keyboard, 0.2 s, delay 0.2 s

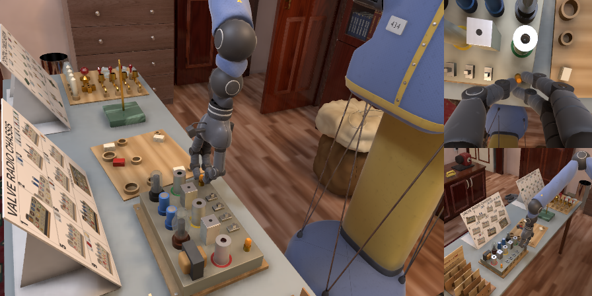R 0 569 727, -13 99 -7, -52 -1 85, 0, tips 0 -12 176, 15 14 178, -15 0 173. Base. Camera 651, 4 55 83, 100 -8 0

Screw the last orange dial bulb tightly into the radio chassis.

> r1 s3 k3 e21 l2
